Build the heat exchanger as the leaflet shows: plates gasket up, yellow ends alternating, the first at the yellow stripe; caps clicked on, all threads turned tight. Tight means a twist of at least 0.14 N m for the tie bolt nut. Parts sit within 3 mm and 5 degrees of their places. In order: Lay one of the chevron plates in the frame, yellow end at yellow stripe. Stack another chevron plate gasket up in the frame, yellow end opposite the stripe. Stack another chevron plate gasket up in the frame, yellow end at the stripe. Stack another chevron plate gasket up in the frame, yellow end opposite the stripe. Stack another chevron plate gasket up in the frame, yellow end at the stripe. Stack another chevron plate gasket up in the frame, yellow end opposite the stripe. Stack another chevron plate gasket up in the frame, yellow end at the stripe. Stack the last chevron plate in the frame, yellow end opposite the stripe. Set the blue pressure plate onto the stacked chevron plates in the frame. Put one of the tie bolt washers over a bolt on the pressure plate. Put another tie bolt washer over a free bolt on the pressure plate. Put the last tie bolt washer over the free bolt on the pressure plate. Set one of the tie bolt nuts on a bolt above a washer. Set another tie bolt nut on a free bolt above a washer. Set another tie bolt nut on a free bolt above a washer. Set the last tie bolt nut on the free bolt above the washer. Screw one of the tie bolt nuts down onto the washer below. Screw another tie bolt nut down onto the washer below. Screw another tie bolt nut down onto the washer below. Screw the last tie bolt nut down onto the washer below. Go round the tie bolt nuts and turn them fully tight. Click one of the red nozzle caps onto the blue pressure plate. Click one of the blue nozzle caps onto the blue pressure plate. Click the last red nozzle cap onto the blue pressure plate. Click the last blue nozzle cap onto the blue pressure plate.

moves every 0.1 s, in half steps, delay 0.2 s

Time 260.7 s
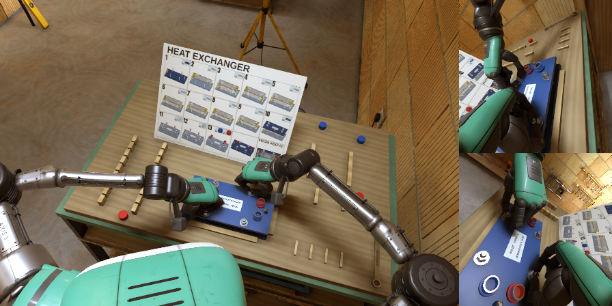C554 R524711370500600501411499546002t517535606i518559608m507545563r490543556l478541551e596661293 L493713351499600501412499453001t517465606i518441608m507457571r490460563l479460557e386657338

L498500500t504479487m500500497r500500497l501499498
L500500500500504500500m500500497r500499497l501499498
L500500500500506500500m500500497l500499498
L500500500500508500500
L500500500500516500500m500499498r500499498l500499498
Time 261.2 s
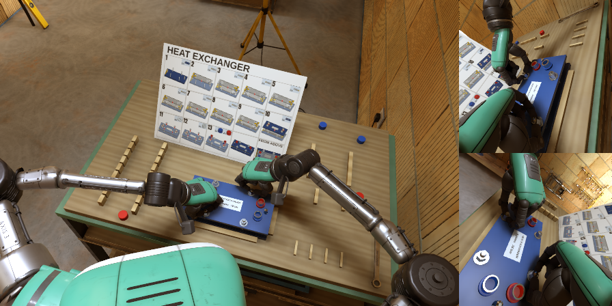C554 R524711370500600501411499546002t518535606i518559608m507545563r490543556l478541551e596661293 L493713351499600501414500450000t517465606i519441609m507457565r490459558l479459553e386656338

L500500500500526500500
L500500500500530500500
L500500500500530500500t503479486m500499499r499499499
L500500500500520500500
hold
